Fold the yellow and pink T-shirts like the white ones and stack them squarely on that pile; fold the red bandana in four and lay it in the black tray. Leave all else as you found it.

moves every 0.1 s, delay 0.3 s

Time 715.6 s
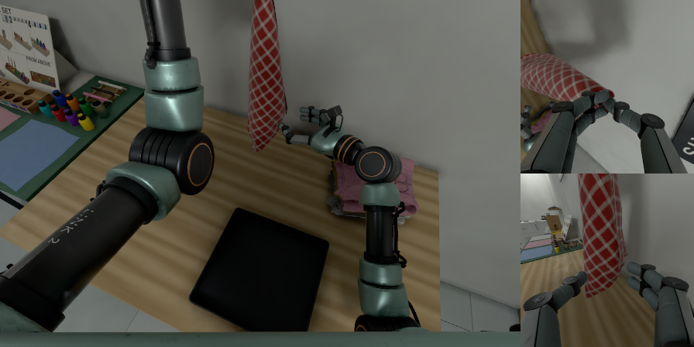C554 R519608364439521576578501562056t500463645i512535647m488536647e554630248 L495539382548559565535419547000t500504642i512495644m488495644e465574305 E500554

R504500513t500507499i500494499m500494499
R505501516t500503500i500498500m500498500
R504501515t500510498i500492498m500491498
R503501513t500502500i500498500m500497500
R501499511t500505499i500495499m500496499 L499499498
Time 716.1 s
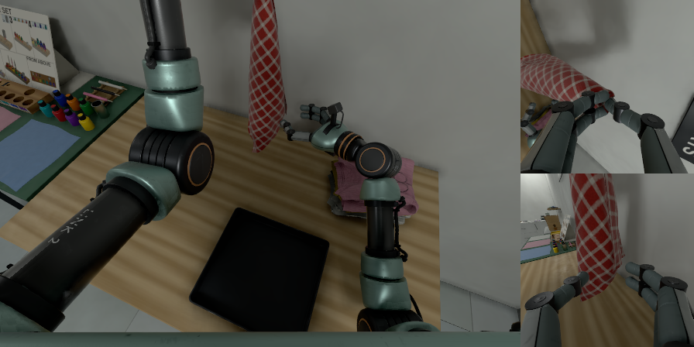C554 R519608367439521576578500562051t500465645i512534647m488534647e555630251 L495539382548558565535419547000t500504642i512495644m488495644e465574305 E500554

R499499510t500499501i500499501m500500501
R498499509t500504500i500497500m500497500
R497500509t500500501i500499501m500499501
R496499508t500503500i500497500m500497500
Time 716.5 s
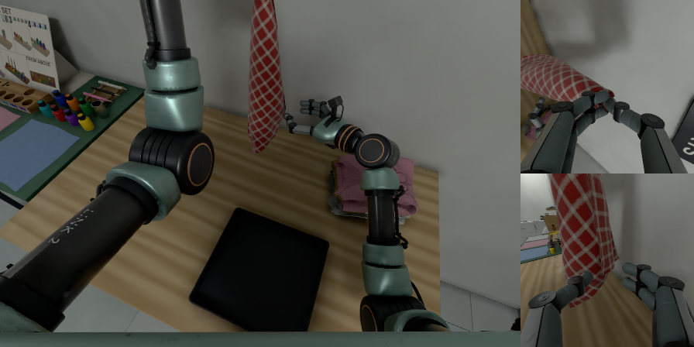C554 R521609374439521576578501562040t500472644i512528646m488528646e557628256 L495539382548559565535419547000t500504642i512495644m488495644e465574305 E500554

R496499507t500499500i500501500m500501500
R496499507i500499500m500499500
R496499507
R496499506
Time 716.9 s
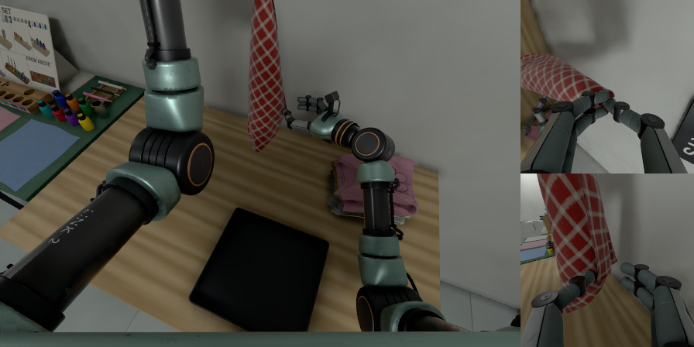C554 R519609378439521576578501562036t500474645i512526646m488527646e556627259 L495539382548559565535419547000t500504642i512495644m488495644e465574305 E500554

R496499505
R497498505
R498499503
Ri500501500
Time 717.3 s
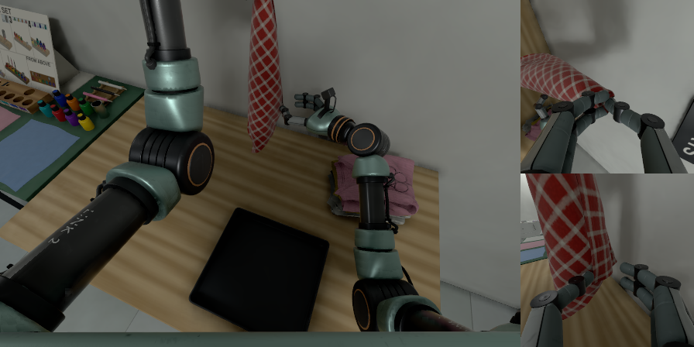C554 R518609381439521576578501562037t500472645i512526646m488526646e554626262 L495539382548559565535419547000t500504642i512495644m488495644e465574305 E500554

hold
hold
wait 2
R505499497503495495500m500501500
R511500495505491491500i500501500
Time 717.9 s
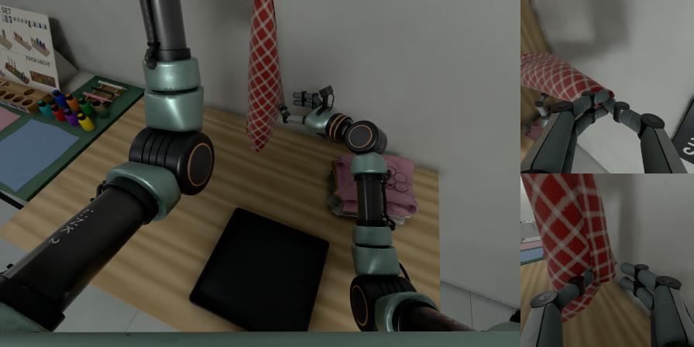C554 R517609382439521576578501562037t500472645i512526646m488526646e553626263 L495539382548559565535419547000t500504642i512495644m488495644e465574305 E500554

R513501495506489490500
R512501496506488491500t500499500i500501500m500501500
R510501497507488491500t500499501m500501500
R508501497508488492500t500498501i500501500m500502500
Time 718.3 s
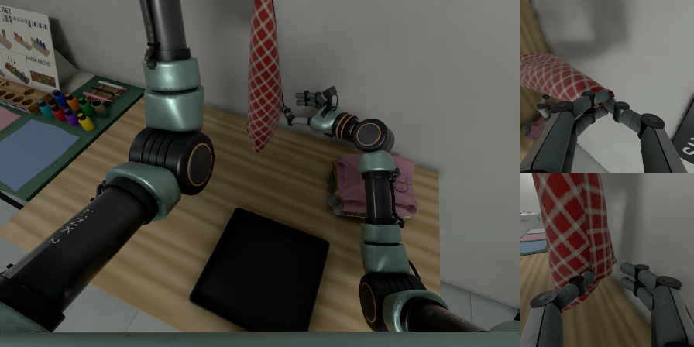C554 R520609381435523572572491568037t500472645i512527646m488527646e558625264 L495539382548558565535419547000t500504642i512495644m488495644e465574305 E500554

R507501497508488492500
R505501498508489493500i500502500
R504501500509489494500t500499500m500501500
R502501500510489495500m500501500
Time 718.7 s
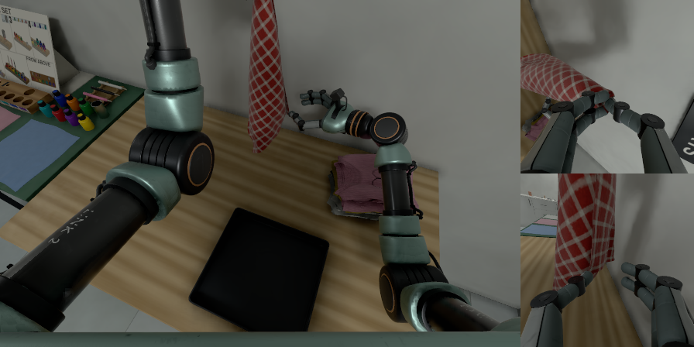C554 R524610380427524564560477577040t500471646i512528646m488528646e567623268 L495539382548559565535419547000t500504642i512495644m488495644e465574305 E500554

R501501501510490495500t500499500i500501500
R500501503510491495500t500498500i500501500m500502500
R500501504511491496500i500501500m500501500
R500500505512491497500i500502500m500502500
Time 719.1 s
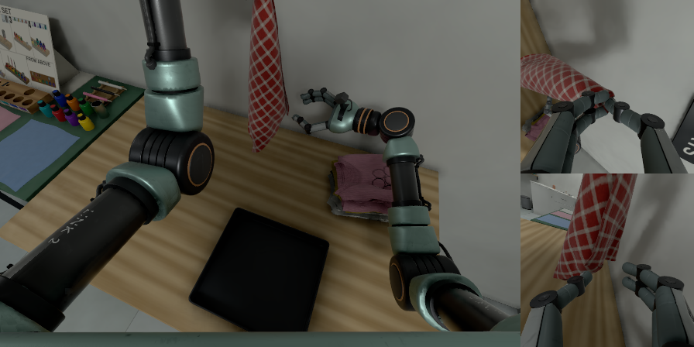C554 R526611380419523553542460581042t500470646i512529646m488529646e572620272 L495539382548559565535419547000t500504642i512495644m488495644e465574305 E500554

R500501506512492498500i500501500m500501500
R499501507512492498500t500499500i500502500m500501500
R499501508513493498500i500501500m500501500
R498500509513494499500t500499500i500501500
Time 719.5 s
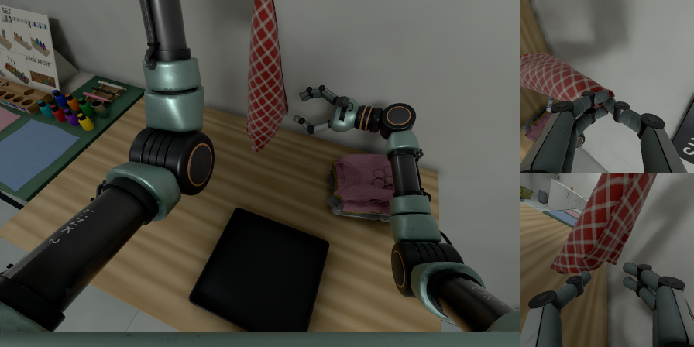C554 R526612382413519546530445578045t500468646i512531646m488531646e573617276 L495539382548559565535419547000t500504642i512495644m488495644e465574305 E500554

R497501509514495500500t500499500i500501500m500501500
R495501510514495500500t500498500i500502500m500502500
R494501512515496500500
R494500512514497500500i500501500m500501500
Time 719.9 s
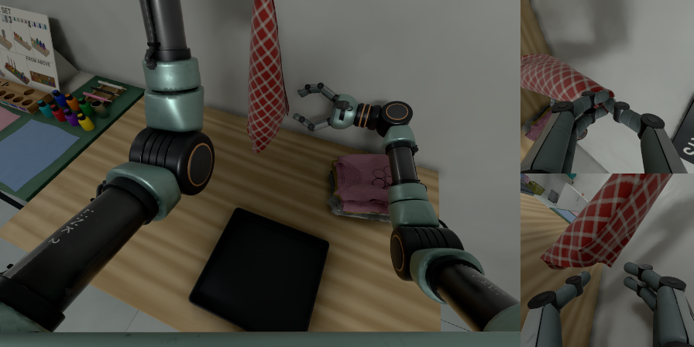C554 R525613386410514541522433571047t500468646i512531646m488531646e572613282 L495539382548559565535419547000t500504642i512495644m488495644e465574305 E500554

R496500507509499500500
R498499501503500500500
hold
hold
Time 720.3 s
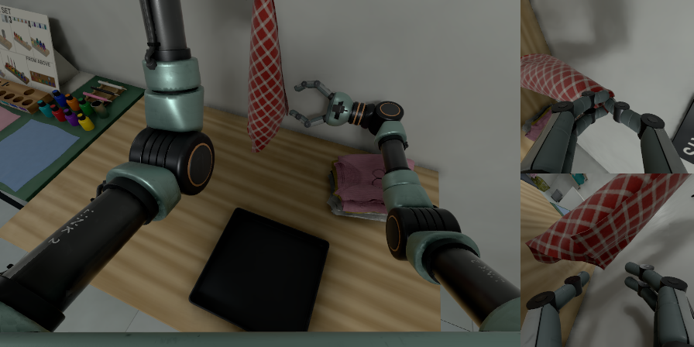C554 R523613391407504537518419555050t500466646i512533646m488533646e570607289 L495539382548559565535419547000t500504642i512495644m488495644e465574305 E500554

hold
hold
R504499493495505501500t500501500
R508499486490510502500
R510499482488512504500t500504499i500497500m500497500
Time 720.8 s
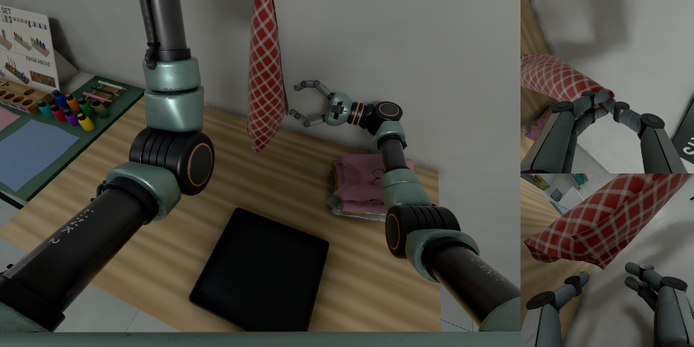C554 R523613391407504537519418555050t500466646i512533646m488533646e569607290 L495539382548559565535419547000t500504642i512495644m488495644e465574305 E500554

R508497483490512506500t500502500i500498500m500498500
R506499485491511507500t500505499i500496500m500496500
R504499486492510507500t500501500i500498500m500498500
R503499487493510508500t500503500i500497500m500497500
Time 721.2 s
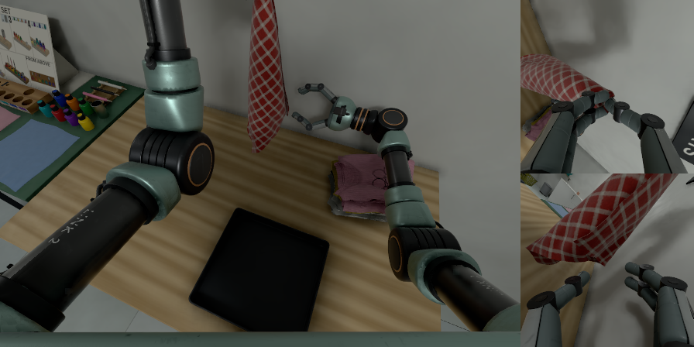C555 R525614388411506545525424560049t500467646i512533646m488533646e572615280 L495539381548559565535419547000t500504642i512495644m488495644e465574304 E500554

R501499487494510508500t500500501i500499500m500499500
R499499487495509508500
R497498488496508508500t500501500
R495498489497507508500t500501500i500499500
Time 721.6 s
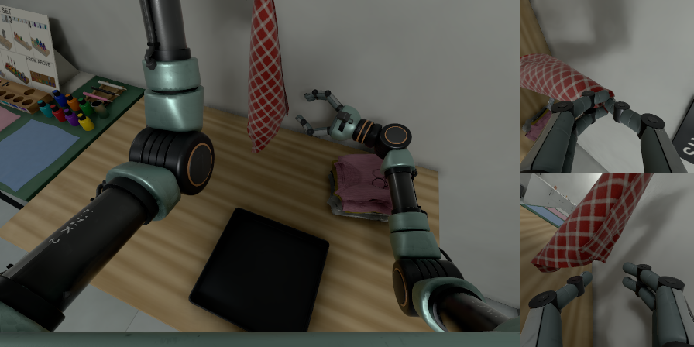C554 R529613382420504559544437564042t500470645i512529646m488529646e573622268 L495539382548559565535419547000t500504642i512495644m488495644e465574305 E500554

R493496489497506508500i500500501
R492495489498505506500t500504499i500497500m500497500
R491493490498505506500t500501500i500499500m500500501
R490492491499504505500t500504499i500497499m500497500
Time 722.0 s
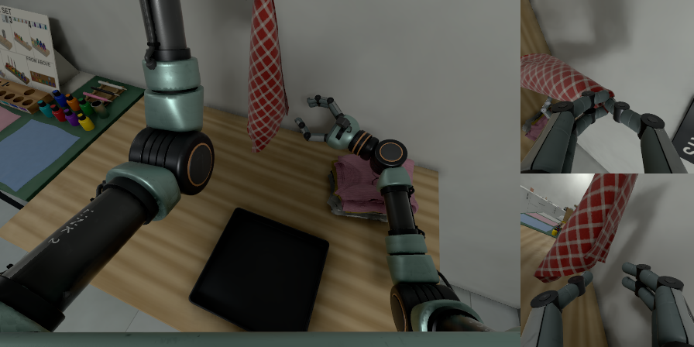C554 R528613378427500569559447562040t500471646i512529646m488529646e570626259 L495539382548559565535419547000t500504642i512495644m488495644e465574305 E500554

R490491492499504504500t500501500i500499500m500499500
R491492494499503503500t500499500
R492492496499502502500
R492494499
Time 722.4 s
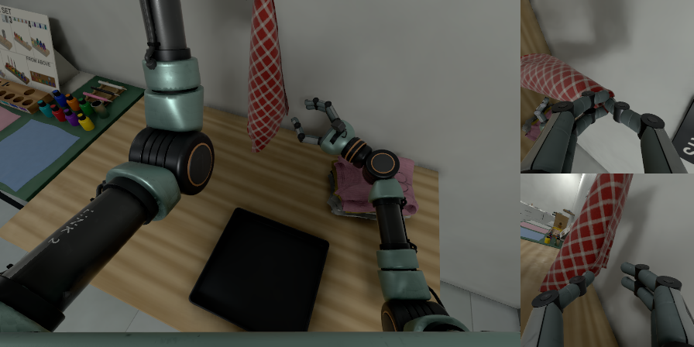C554 R525611374433496574567455559037t500473645i512527647m488528647e565629253 L495539382548559565535419547000t500504642i512495644m488495644e465574305 E500554

R492495501
R492495503500500500500
R491495503
R493496503
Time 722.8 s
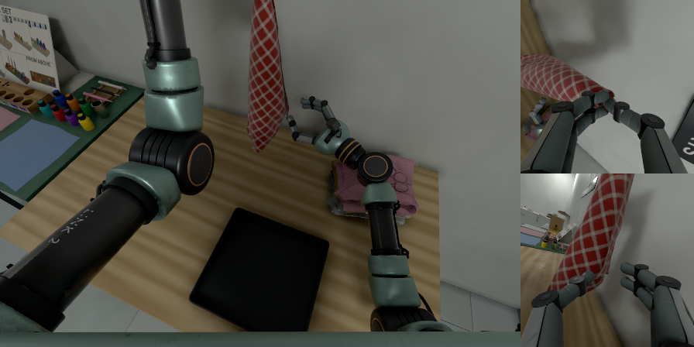C554 R522608373435495576570458557037t500473645i512526647m488527647e561630251 L495539382548559565535419547000t500504642i512495644m488495644e465574305 E500554

R495497502
R499498502
R501499503
R503499505
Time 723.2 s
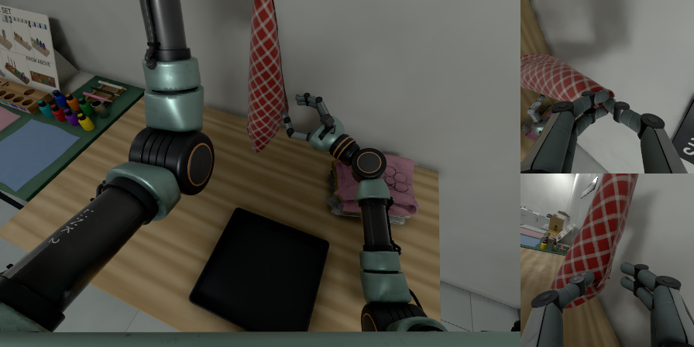C554 R519607375435495576571458557037t500473645i512526647m488527647e557629253 L495539382548559565535419547000t500504642i512495644m488495644e465574305 E500554

R503499506
R503499506
R504499505
R504499504
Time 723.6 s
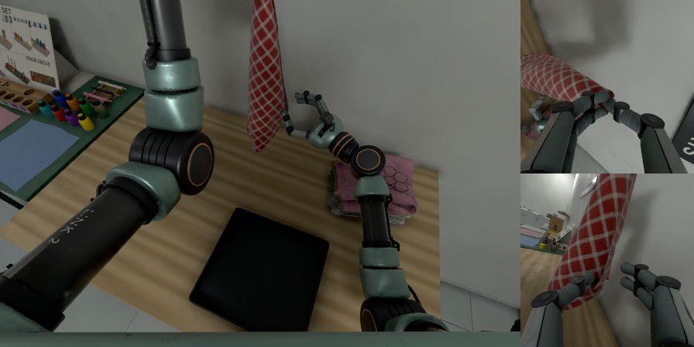C554 R519606376435495576570458557037t500473645i512526647m488527647e557629254 L495539382548559565535419547000t500504642i512495644m488495644e465574305 E500554

R503499504
R503498504
R503498503
R503499503
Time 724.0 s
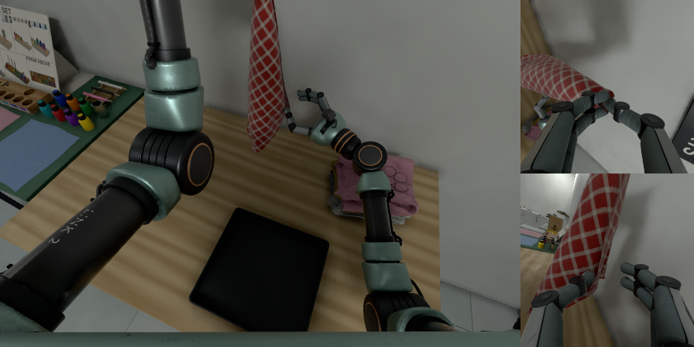C554 R520607379435495576570458557037t500473645i512526647m488527647e559628257 L495539382548559565535419547000t500504642i512495644m488495644e465574305 E500554

R502499504
R502499504
R501499504
R501499504
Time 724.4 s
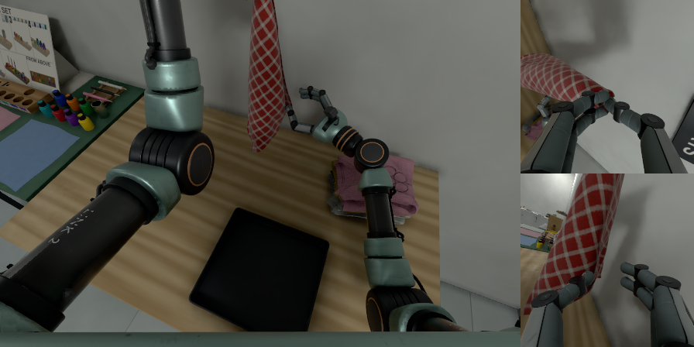C554 R522606381435495576570458557037t500473645i512526647m488527647e560627259 L495539382548559565535419547000t500504642i512495644m488495644e465574305 E500554

R501498504
hold
R500499500
hold
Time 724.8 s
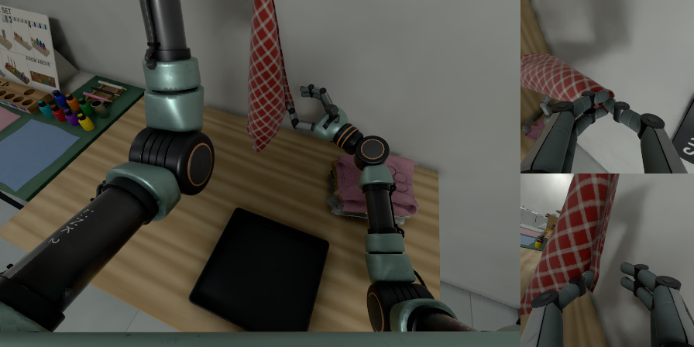C554 R522606383435495576570458557037t500473645i512526647m488527647e561627261 L495539382548559565535419547000t500504642i512495644m488495644e465574305 E500554

hold
R499499499
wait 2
R498499499
hold
R499498499
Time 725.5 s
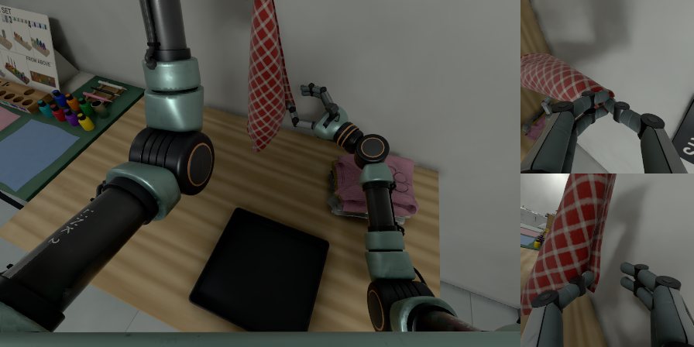C554 R523606384435495576570458557037t500473645i512526647m488527647e561626261 L495539382548559565535419547000t500504642i512495644m488495644e465574305 E500554

hold
hold
hold
R498499500500498500500t500502500i500498500m500498500
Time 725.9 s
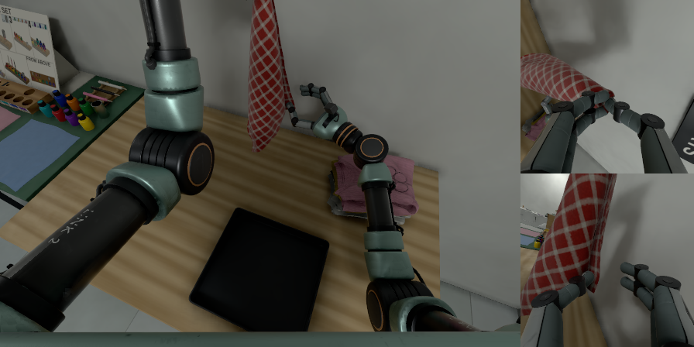C554 R522606384435495576570458557037t500473645i512526647m488527647e561626262 L495539382548559565535419547000t500504642i512495644m488495644e465574305 E500554

R496500501499496500500t500505499i500495499m500495499
R495500502499495500500t500502500i500498500m500498500
R495499501499495501500t500499500
R495499501499495501500t500499500
R495499502499495500500
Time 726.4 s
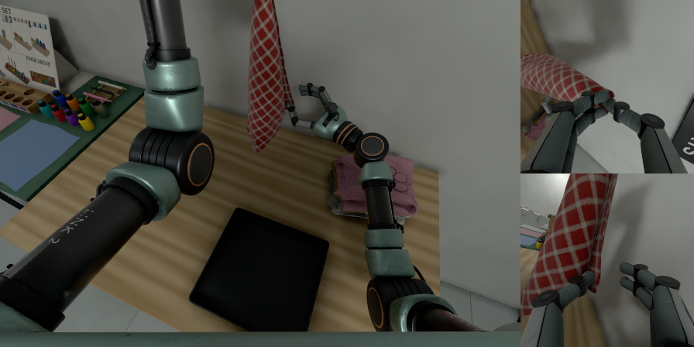C554 R522606384434495575569458558035t500474645i512525647m488526647e561626263 L495539382548558565535419547000t500504642i512495644m488495644e465574305 E500554

R495499502499495500500t500500501
R495499502499495501500t500499501
R495499502499495501500t500503499i500497499m500497499
R496500502499495501500t500501500i500499500m500499500
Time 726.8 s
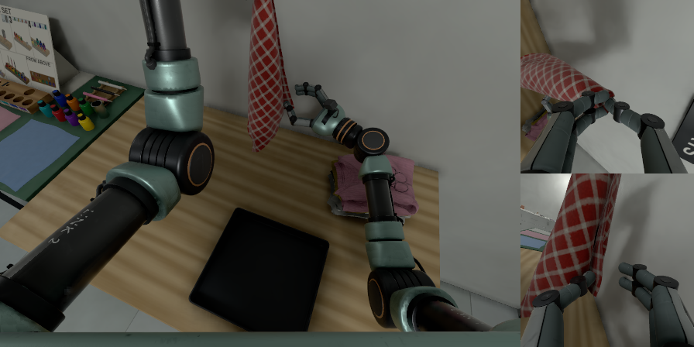C554 R520607386428496569565460565032t500475645i512524647m488524647e562624266 L495539382548559565535419547000t500504642i512495644m488495644e465574305 E500554

R496499502500495501500t500504499i500497499m500497499
R496500503500495501500t500501500i500499500m500499500
R495499503500496501500t500503500i500498500m500497500
R496499503500496501500t500499501i500501501m500501501
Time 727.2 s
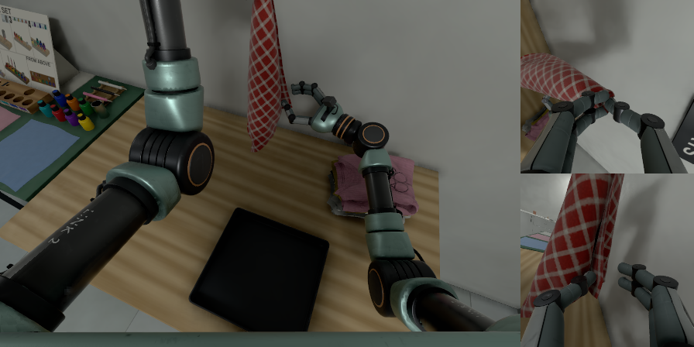C554 R518607387423496564560462570030t500476645i512523646m488523646e562622270 L495539382548559565535419547000t500504642i512495644m488495644e465574305 E500554

Rt500499501i500501501m500501501
R499498500m500501500
hold
hold
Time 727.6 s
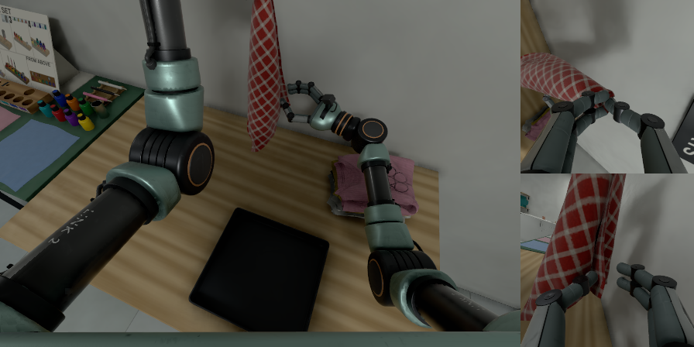C554 R516607388420494560557463573026t500478645i512521646m488521646e562620274 L495539382548559565535419547000t500504642i512495644m488495644e465574305 E500554

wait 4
R499499499499499500500
R499499500498493499500
R499499501498487499500
R499499502499485500500
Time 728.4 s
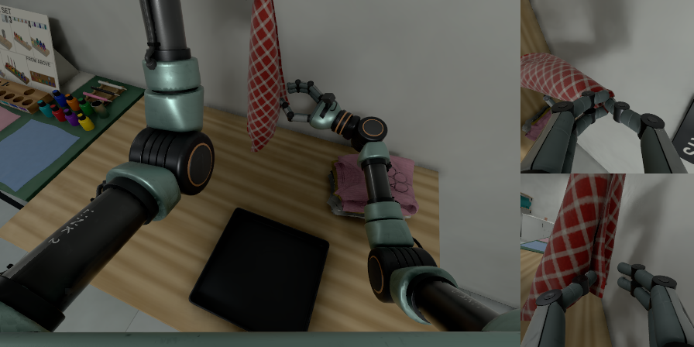C554 R516607388419494558556463574029t500477646i512522647m488522646e562620275 L495539382548559565535419547000t500504642i512495644m488495644e465574305 E500554

R499499502499486501500t500501500i500499500
R498499501499489501500
R498498499499492501500m500499500
R499499498500495501500
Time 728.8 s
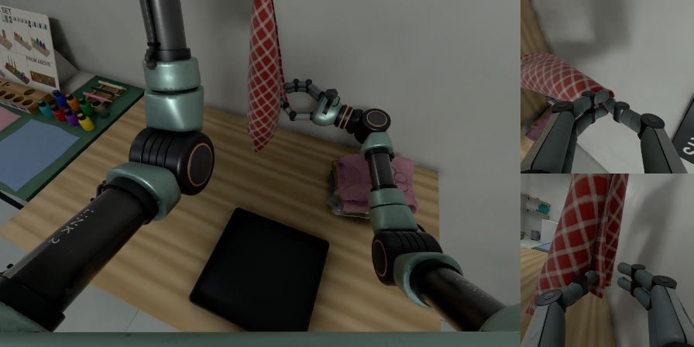C554 R515607389411496546544464582029t500477646i512522647m488522646e564614282 L495539382548558565535419547000t500504642i512495644m488495644e465574305 E500554

R500499498500497500500t500502500i500498500m500497500
R499499498t500504499i500496499
R499499497t500504500i500496500m500497500
R499500496t500505498i500496499m500497499
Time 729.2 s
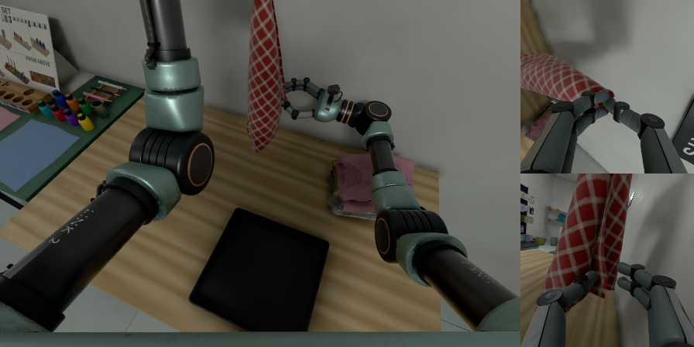C554 R515607389406494534534466588027t500478646i512522647m488522646e565608289 L495539382548559565535419547000t500504642i512494644m488495644e465574305 E500554

R499500496t500510496i500492497m500492497
R499500496t500501500i500499500m500499500
R499500496t500505499i500495499m500496499
R499499496t500498503i500500502m500501502
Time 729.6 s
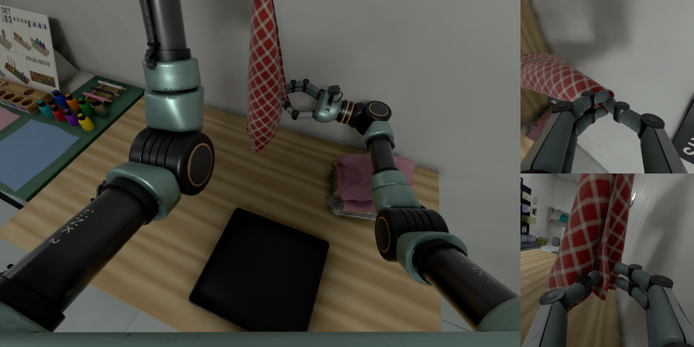C554 R515608388406495533533466588019t500482645i512518647m488518646e565608289 L495539382548559565535419547000t500504642i512495644m488495644e465574305 E500554

R499499496t500500501i500498501m500498501
Ri500501501m500501501
Rt500510496i500492497m500493497
Rt500500501i500499500m500498500
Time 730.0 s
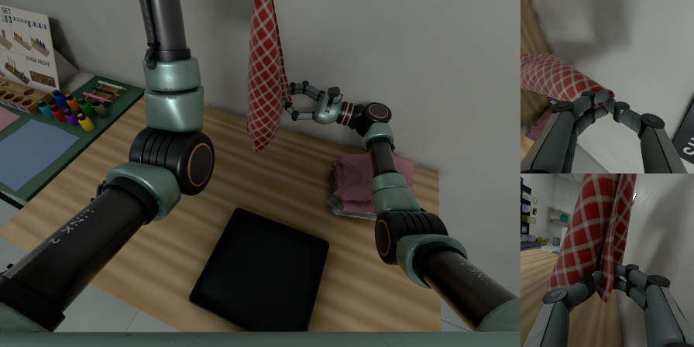C554 R514608387406495533533466588010t500487644i512513646m488514645e565609288 L495539382548559565535419547000t500504642i512494644m488495644e465574305 E500554

Rt500504499i500496499m500496499
Rt500496502i500503502m500501502
Rt500497501i500502501m500501501
hold
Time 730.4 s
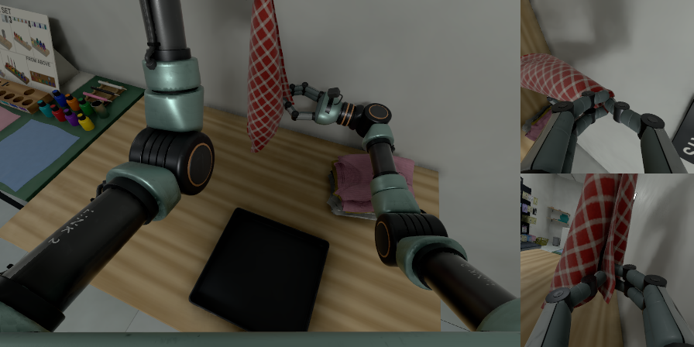C554 R514608387406495533533466588003t500491643i512510645m488511645e565610288 L495539382548559565535419547000t500504642i512494644m488495644e465574305 E500554

R500498498
hold
hold
hold
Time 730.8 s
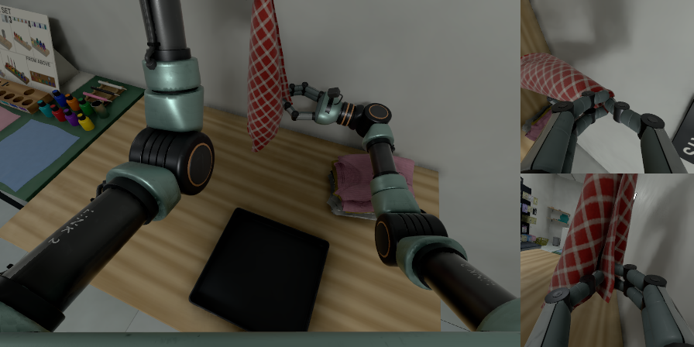C554 R514608387406495533533466588008t500487645i512512647m488512646e565610288 L495539382548559565535419547000t500504642i512495644m488495644e465574305 E500554

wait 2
Rt500502499i500498499m500499499
Rt500505498i500496498m500496499
Rt500502500i500498500m500499500
Rt500507497i500494498m500494498
Rt500513494i500489496m500489496
Rt500514493i500488495m500489495
Rt500517490i500486493m500486493
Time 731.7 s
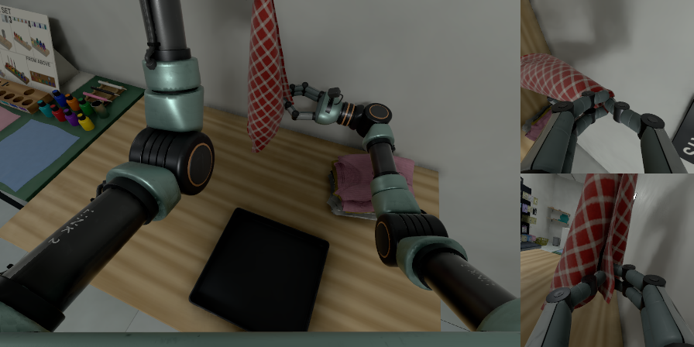C554 R515608387406495533533466588003t500490644i512509646m488510646e565610287 L495539382548559565535419547000t500504642i512494644m488495644e465574305 E500554

Rt500519489i500485492m500485492
hold
Ri500485493m500485493
Rt500518489
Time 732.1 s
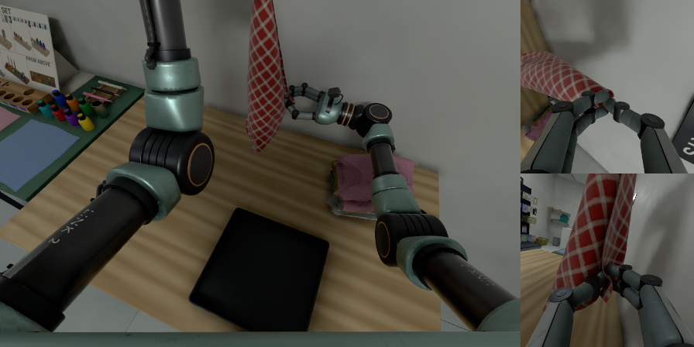C554 R515608387406495533533466588000t500495642i512505644m488505644e565610287 L495539382548559565535419547000t500504642i512494644m488495644e465574305 E500554

hold
Ri500485492m500485492
hold
hold
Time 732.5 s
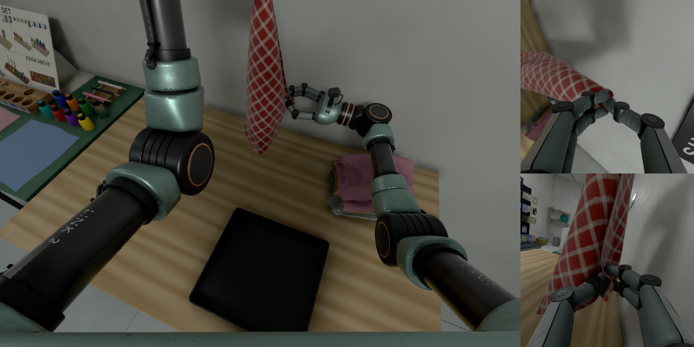C554 R515608387406495533533466588000t500496642i512504644m488505644e565610287 L495539382548559565535419547000t500504642i512494644m488495644e465574305 E500554

hold
hold
hold
hold
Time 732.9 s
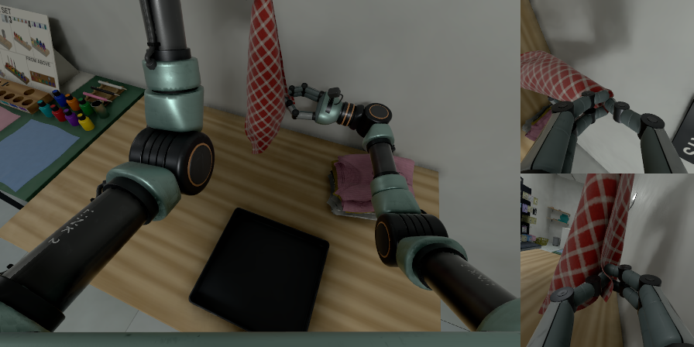C554 R515608387406495533533466588000t500496642i512504644m488505644e565610287 L495539382548559565535419547000t500504642i512494644m488495644e465574305 E500554

hold
R502497497501499499500 L498499498503504504500
R505494496501498499500 L496499498505508508500
R507492496501497498500 L495499497507510509500
R507492496501497498500 L495499497507510509500
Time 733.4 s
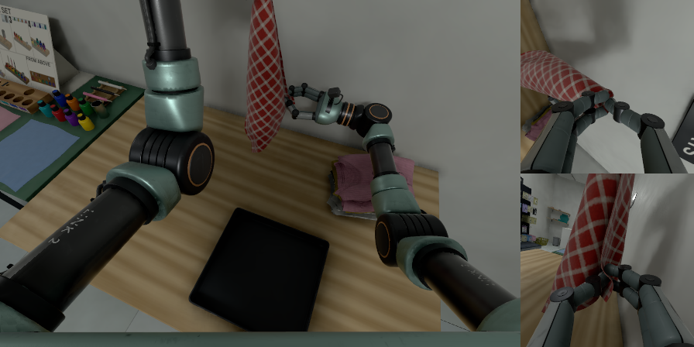C554 R515608387406495533533466588000t500496642i512504644m488505644e565610287 L495539382548559565535419547000t500504642i512494644m488495644e465574305 E500554

R506492495501497498500 L495500496507510510500
R506492494501497498500 L494499495507510510500
R505492494501497497500 L494500495507510509500
R505491494501497497500 L494500495508510509500
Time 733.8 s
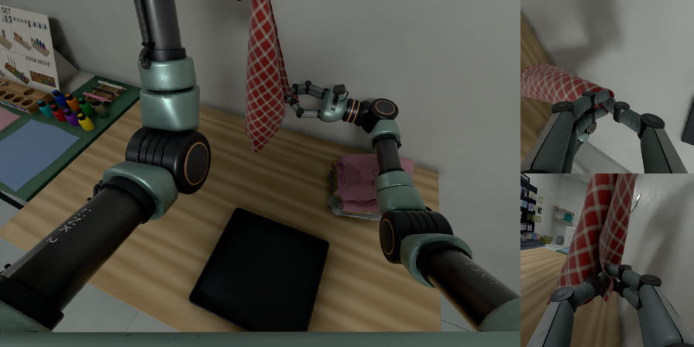C554 R517606386405497530529464589000t500496642i512504644m488505644e567609288 L494539381549559564550421534000t500504642i512495644m488495644e463574305 E500554

R505491494501497497500 L494500494508510509500
R506491494501497497500 L493500493507509508500i500515493
R506491493501497497500 L493500493507510508500
R505491493500498496500 L493500493507510508500m500516492
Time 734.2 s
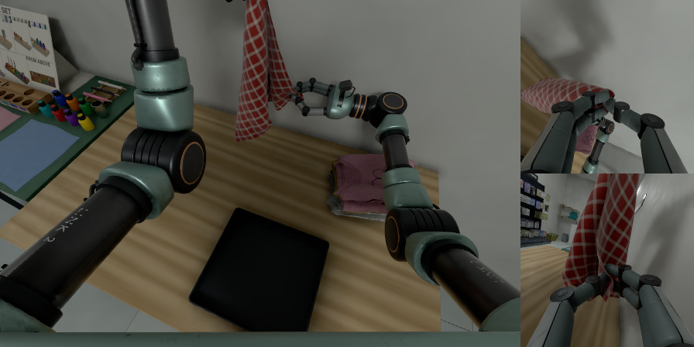C554 R520603384403500526524462589000t500496642i512504644m488505644e570608289 L492539380550559563565426517000t500504642i512495644m488495644e461575306 E500554

R504490493500498496500 L493500493508509508500
R504490492501497496500 L493500492508509508500
R505490492501498496500 L493501492507509508500
R505490492500498496500 L492501492507509507500
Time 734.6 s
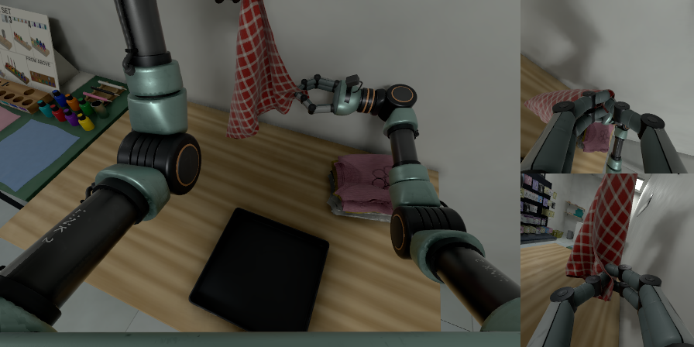C554 R522600382403504522519460590000t500496642i512504644m488505644e572607289 L489540377552559562575434500000t500505642i512496644m488495644e459576306 E500554

R505490492500498496500 L492501492508509507500
R504490493500498496500 L492501492508508507500
R504489492500499496500 L492501491508508506500
R504489491501499496500 L492501491508508506500
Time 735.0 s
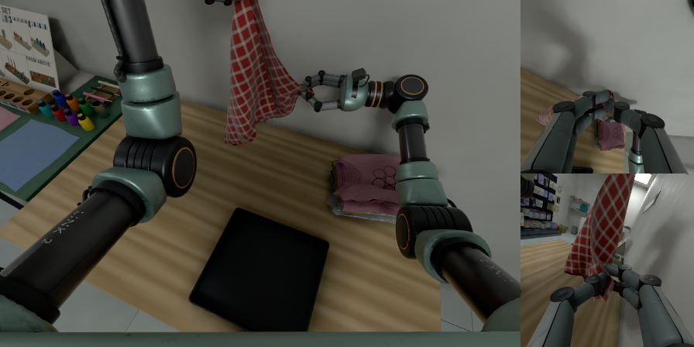C554 R524597379402509520514458590000t500497642i512504644m488505644e574606289 L487540375553558562580442485000t500505642i512496644m488495645e456579306 E500554

R504489490501499495500m500485493 L491502490508508506500
R503488489500499495500 L490503489508508506500
R502487488500499495500 L489503488508508506500
R501488487500499496500 L489503488507507506500
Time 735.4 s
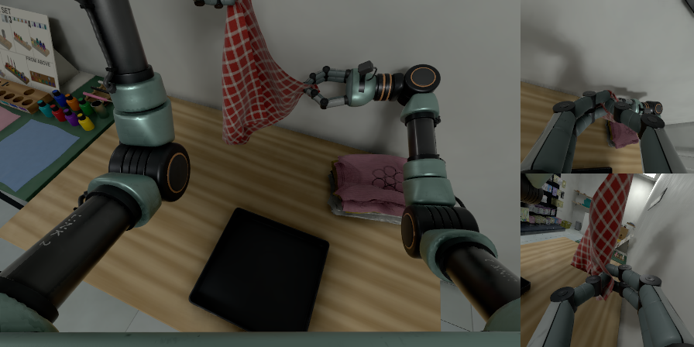C554 R527592376403516517509458590000t500497642i512504644m488505644e576606289 L484541371555556562583454468000t500505642i512496644m488495645e453582305 E500554

R501492491500499497500 L493502492505505504500
R500496496
Ri500484492
hold
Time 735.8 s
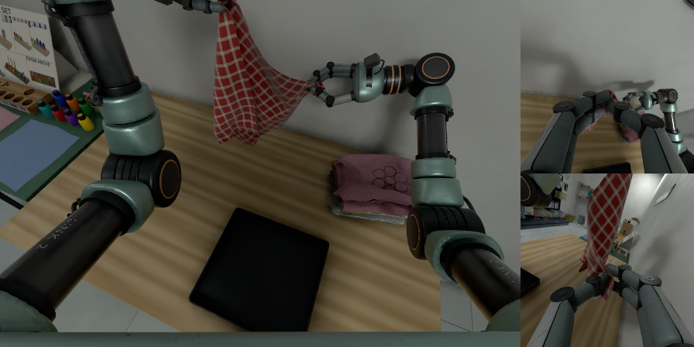C554 R528588372404522516505457590000t500497642i512504644m488504644e579606288 L480543367557554562582466454000t500504642i512496644m488495645e449586304 E500554

Rt500518489
L499499498
hold
hold
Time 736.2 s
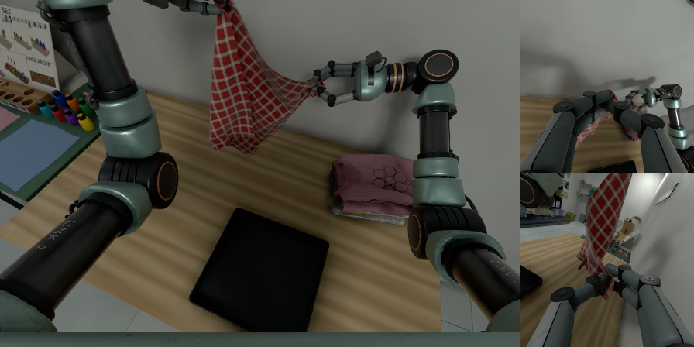C554 R528587371404523516504457590000t500497642i512504645m488504644e579605289 L479543367558554562582468452000t500504642i512496644m488495645e448586304 E500554

hold
R500494492500500498500 L494502493503503503500
R501489486500500496500 L490504488507506505500
R500486483500500495500 L487505485508508506500
